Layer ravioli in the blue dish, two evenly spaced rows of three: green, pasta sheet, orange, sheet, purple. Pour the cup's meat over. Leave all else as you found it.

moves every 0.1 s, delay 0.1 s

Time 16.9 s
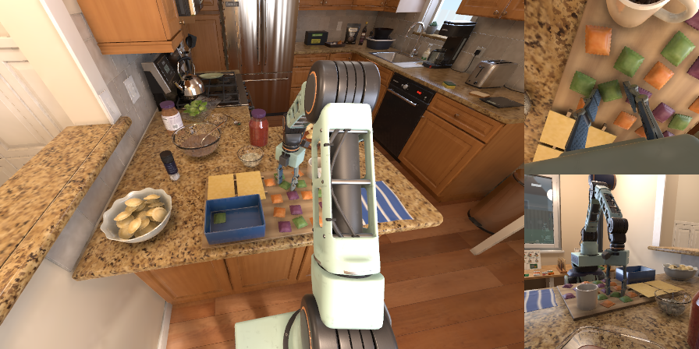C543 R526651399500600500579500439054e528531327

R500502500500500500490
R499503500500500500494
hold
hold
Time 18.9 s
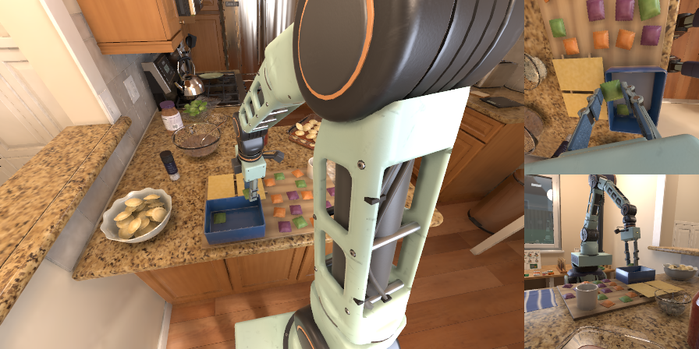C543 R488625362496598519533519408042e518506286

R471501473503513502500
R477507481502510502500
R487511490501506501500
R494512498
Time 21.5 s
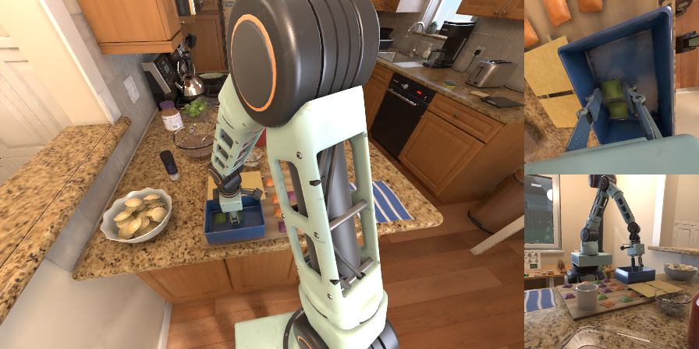C543 R475648356497597524516524404047e506511294

R502460491
R504454492
R513462508498500500500
R524475526496500500500
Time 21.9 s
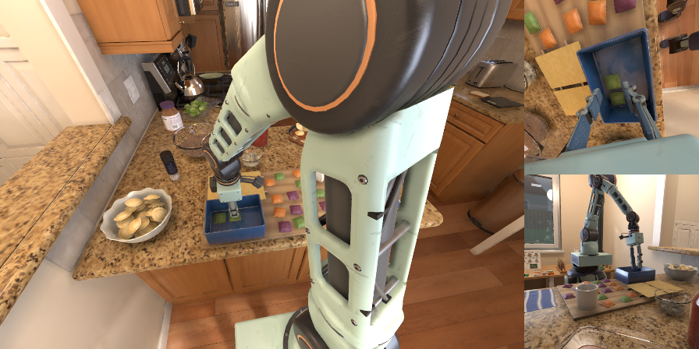C543 R476630353497597524516524404047e514506283

R530491539494500499500
R532500545494500499500
R532504547495500499500
R532505546496500499509
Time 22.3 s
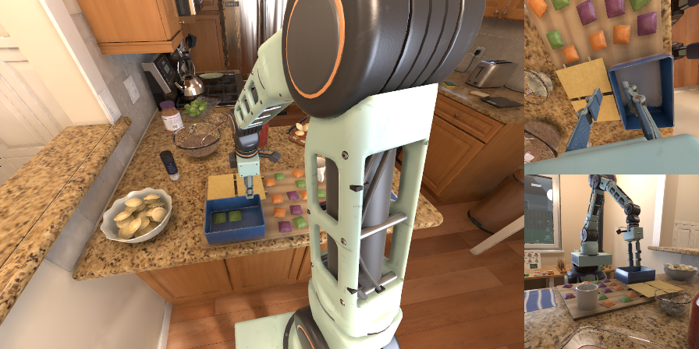C543 R489626370498599516516516403047e516508290

R533507546496500499500
R532509545496500499500
R531512544496500499500
R531515544496500499500
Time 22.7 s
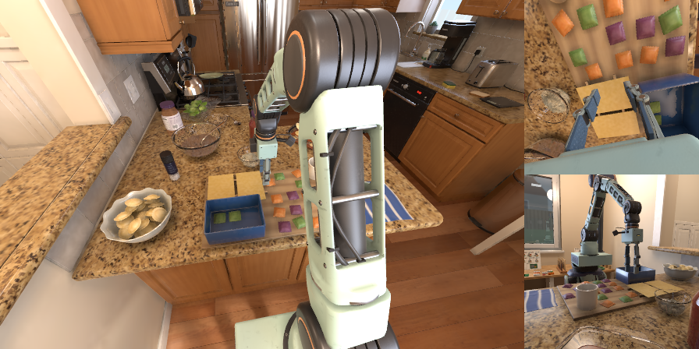C543 R503629390499600508516508402056e517516307

R530517543496499499500
R528517540496499500500
R522518532498500500500
R517519523499500499500
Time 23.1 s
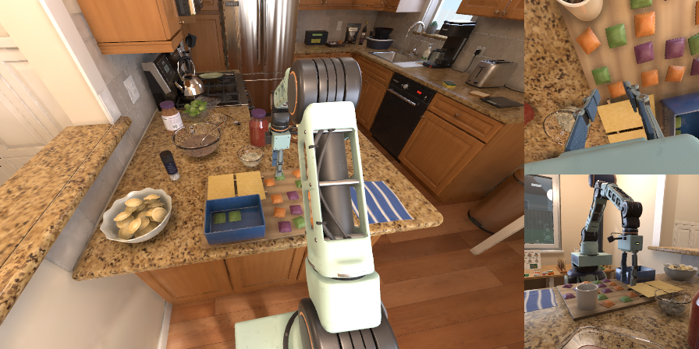C543 R516637407500600500517500401056e521530326

R509517513
R504514506
R501508502
hold
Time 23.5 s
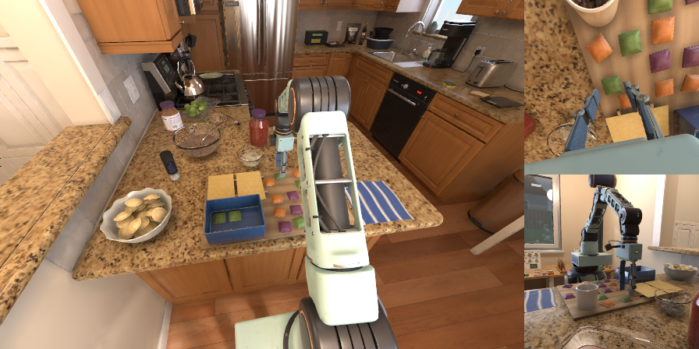C543 R520643413501600500517500401056e522538333

hold
hold
R499505499
R499511499500501500500
R500513499
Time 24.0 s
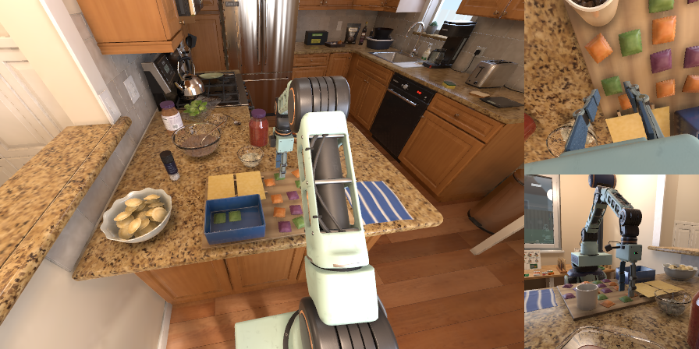C543 R520644413501600500517500401056e522538333

R500511500
R500509500
R500508500
R500506500
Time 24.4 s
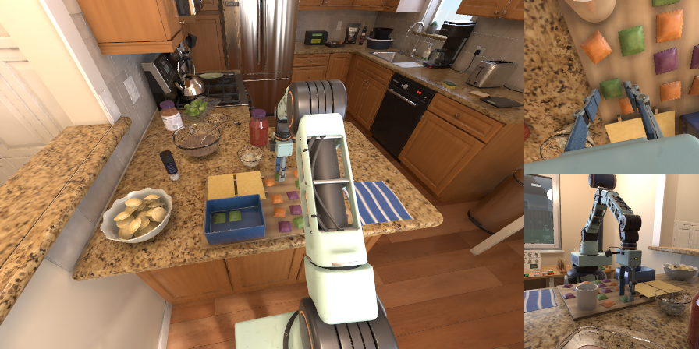C543 R519649412501600500516500401056e522540335

R500504500
R500502500
hold
hold
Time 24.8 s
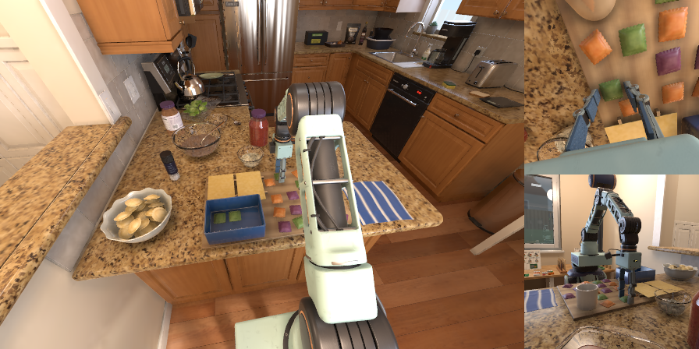C543 R519651413501600500516500401056e522541335

R500501500499500500485
hold
R500501500500500500500
hold
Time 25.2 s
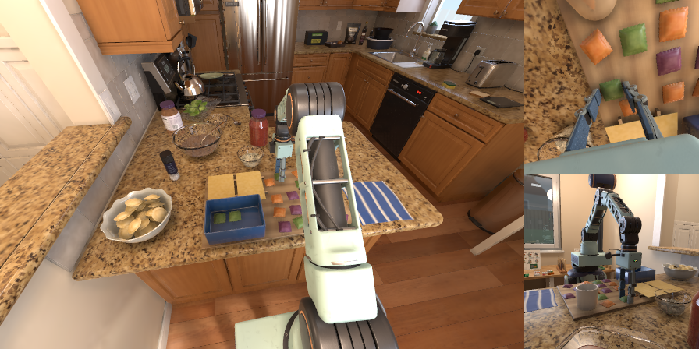C543 R519651413501600500516500401046e522541335

hold
hold
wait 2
R500491499
R499479496
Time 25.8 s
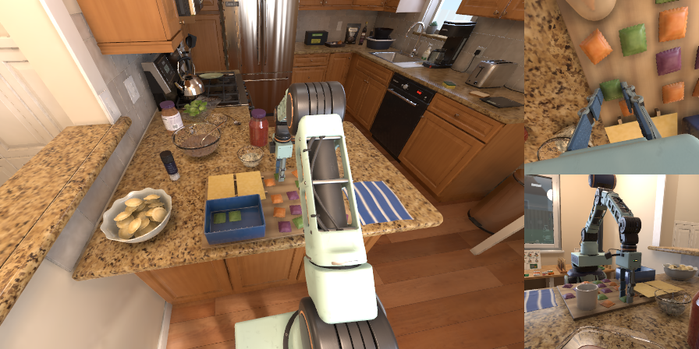C543 R519651413501600500516500401042e522541335

R493469487501500500500
R487468476503500501500
R482473466504500501500
R480479459504500501500
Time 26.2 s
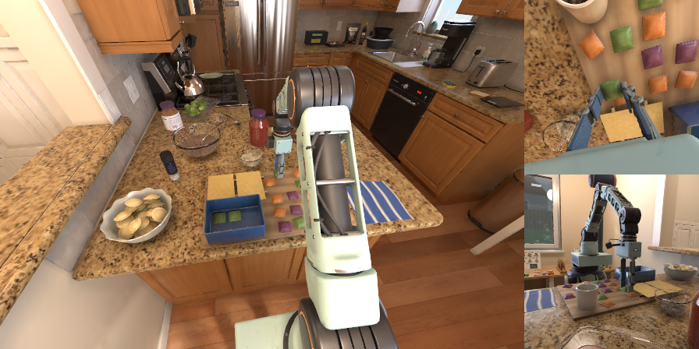C543 R517640407500600502516502401042e521531327

R479482457504500501500
R479482457504500501500
R478483457504500500500
R478485456504500500500
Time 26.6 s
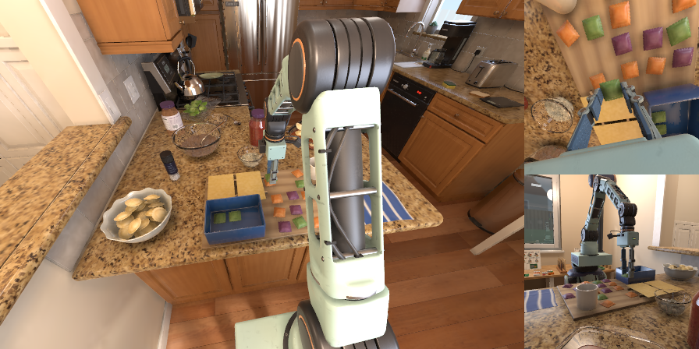C543 R509633391499600509516509402042e519516308

R477488455504500501500
R478491455504500501500
R479493457504500501500
R480495460504500501500
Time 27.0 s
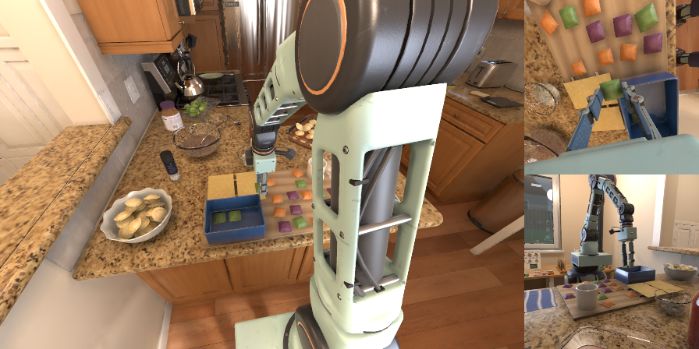C543 R498626369498598518516518403042e519507289

R483500467503501501500
R486506476502500501500
R492510488
R496511496500500500500
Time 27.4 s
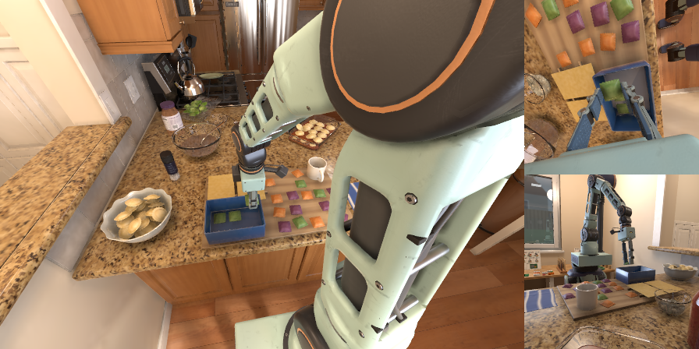C543 R490626355496597524515524404042e521504277

R499507500
hold
hold
hold
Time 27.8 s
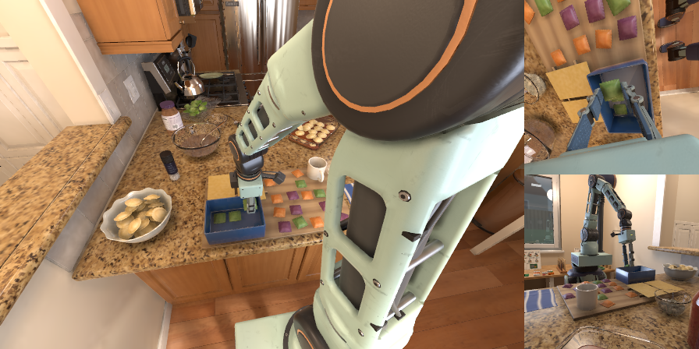C543 R489629354496597524515524404042e520504278

hold
R500511502
R499521504
R499525506
R499524506
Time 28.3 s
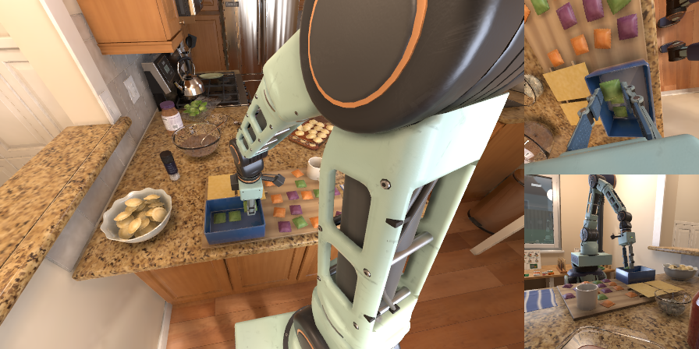C543 R489632354496597524515524404042e518505282

R499522505e493507521
R499519504e495507518
R500516504
R500512503
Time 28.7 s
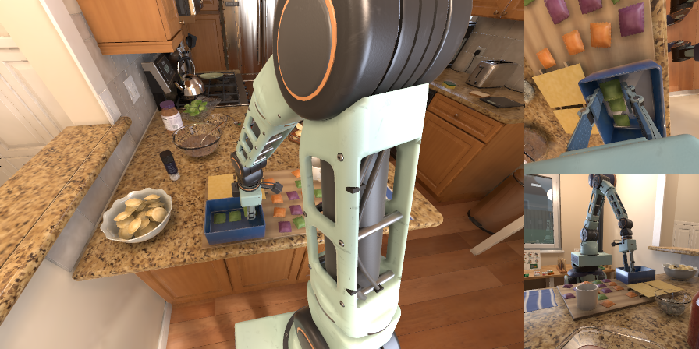C543 R489643357496597523515524404042e514508290

R499509502
R500506501500500500505
R500503501
hold
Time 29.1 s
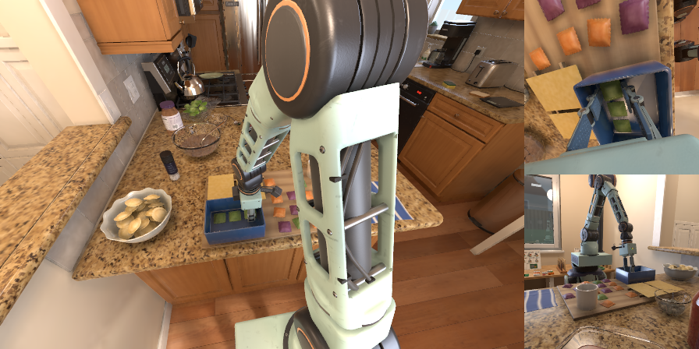C543 R488648358496597523515524404044e513510294

hold
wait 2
R500489497
R501475494
R502462491
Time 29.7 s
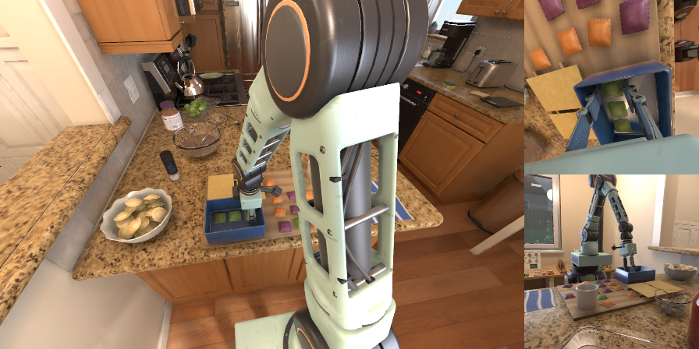C543 R489646357496597523515524404047e513509293

R504456491
R515462503498500500500
R528474517496500499500
R537492529495501499500
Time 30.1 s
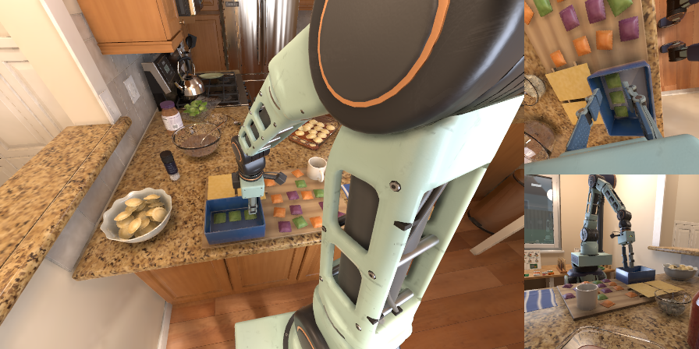C543 R492629356496597523515524404047e520504280

R539504534495501499500
R541509536495500499500
R541510536495500499506
R540511536495500499500
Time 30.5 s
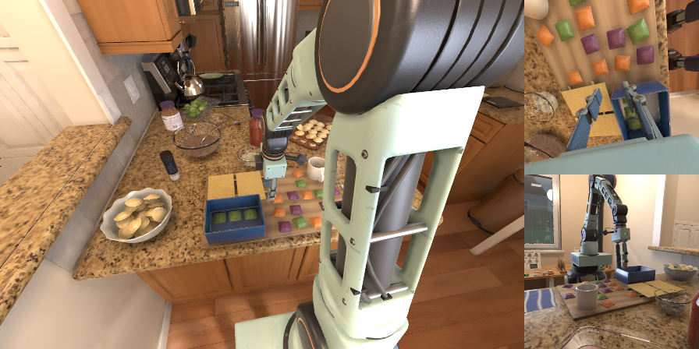C543 R508629369498599515515516402047e522507290

R539511535496500499500
R540512536496500499500
R540511535496501499500
R538511533496501499500
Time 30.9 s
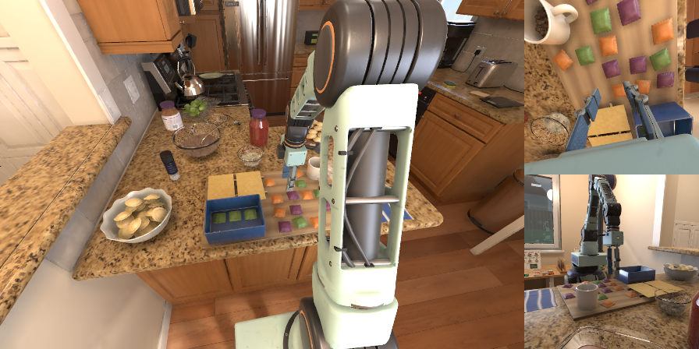C543 R526633385499600507515507401053e526515307

R535511531496500499500
R529513525497500499500
R521516519499500499500
R511516510500500499500
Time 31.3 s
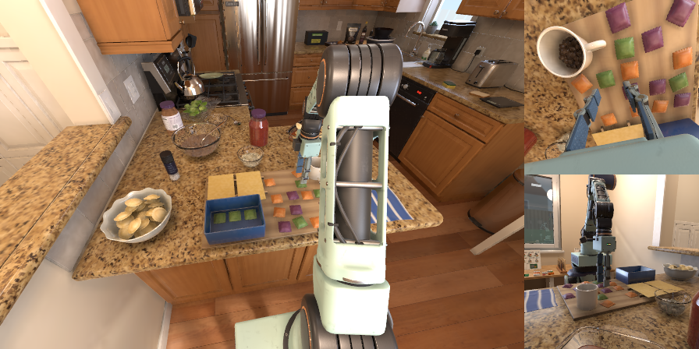C543 R541638398500600500514500401053e531526322

R505513504
R501507501
hold
hold
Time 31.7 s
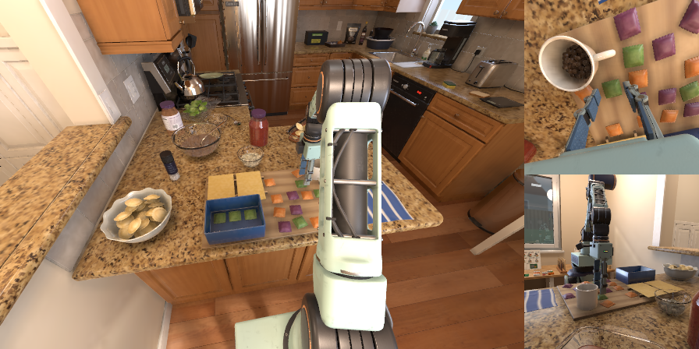C543 R544644401500600500514500401053e532530326

hold
hold
R498505499
R495511498500501500500
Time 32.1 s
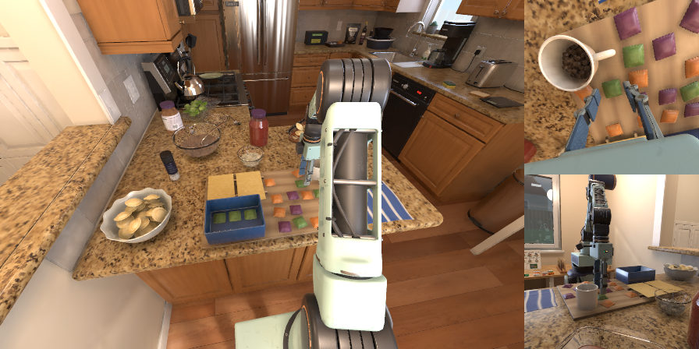C543 R544644401501600500514500401053e532530326

R495513498
R497511499
R498509499
R499508499
